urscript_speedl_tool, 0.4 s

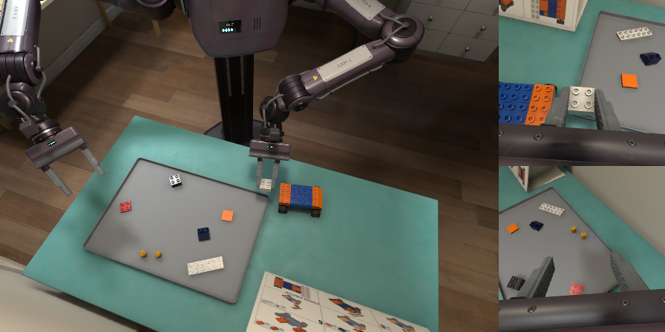R -402 604 318, 50 64 -59, -76 0 -65, 72. L 48 716 371, -11 63 -77, -99 1 14, 31. Base. Camera 807, 0 86 51, 100 0 0

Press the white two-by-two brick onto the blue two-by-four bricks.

speedl(in_tool([0.000, 0.000, 0.000, 0.00, 0.00, 0.00]), a=5) # right
rq_move(87) # right
speedl(in_tool([0.000, -0.185, 0.001, 0.02, 0.00, -0.02]), a=5) # left
rq_move(208) # left
set_base([0.000, 0.000, 0.000])
